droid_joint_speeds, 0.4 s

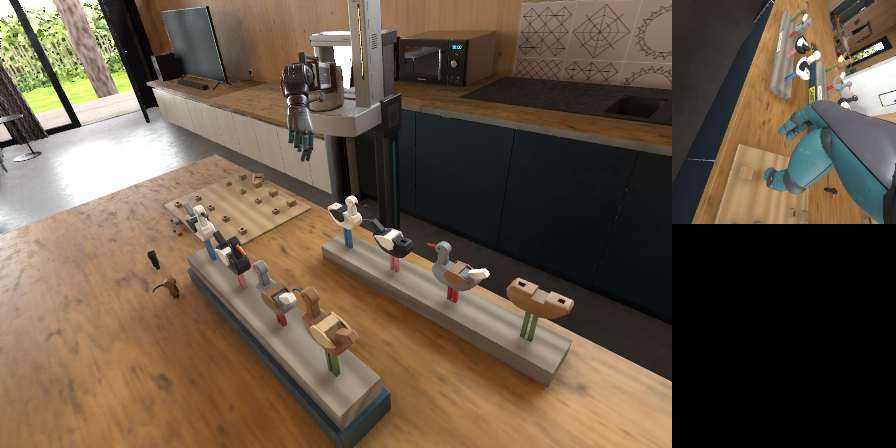R joints -36 102 38 2 -68 -30, 539 358 1111, 18 -21 -96, 50 86 -9, 52, tips 15 14 122, 24 81 123, 7 82 123, -9 32 79, -19 32 70. Torso joints 709. Base. Camera 1262 1193 1541, -59 -60 -54, -65 75 -11

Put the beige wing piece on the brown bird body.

[0.35, -0.08, -0.010, 0.56, -0.14, -1.11, 0.43, 0.000, 0.000, 0.000, 0.000, 0.000, 0.000, 0.000, 0.000, 0.000, 0.000, 0.000, 0.000, 0.000, 0.000, 0.000, 0.000, 0.000, 0.000, 0.000]
